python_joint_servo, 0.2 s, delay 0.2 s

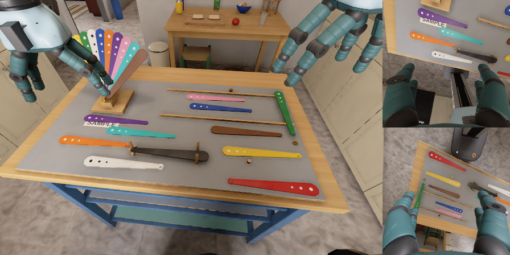R joints -8 131 45 105 -41 102 122, 358 -248 315, 4 1 -100, -17 99 1, 112, tips 19 -66 131, 19 66 131, -19 66 131, -19 -66 131. L joints 143 40 -117 95 -51 97 -42, 437 184 257, 0 0 -100, 0 -100 0, 112, tips 19 66 131, 19 -66 131, -19 -66 131, -19 66 131. Torso joints 620. Head -8 49. Camera 130 -10 457, 65 -9 -75, -13 -99 0
right.servo_j([-0.140, 2.291, 0.785, 1.827, -0.720, 1.779, 2.122])
right.gripper.move(0.112)
right.move_thumb(0.019, -0.066, 0.131)
right.move_index(0.019, 0.066, 0.131)
right.move_middle(-0.019, 0.066, 0.131)
right.move_ring(-0.019, -0.066, 0.131)
left.servo_j([2.494, 0.690, -2.045, 1.650, -0.887, 1.697, -0.737])
left.gripper.move(0.112)
left.move_thumb(0.019, 0.066, 0.131)
left.move_index(0.019, -0.066, 0.131)
left.move_middle(-0.019, -0.066, 0.131)
left.move_ring(-0.019, 0.066, 0.131)
torso.move(0.620)
head.move(-0.132, 0.851)

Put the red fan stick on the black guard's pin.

right.servo_j([0.124, 2.098, 0.509, 1.851, -0.840, 1.829, 1.495])
left.servo_j([2.494, 0.689, -2.046, 1.649, -0.887, 1.697, -0.737])
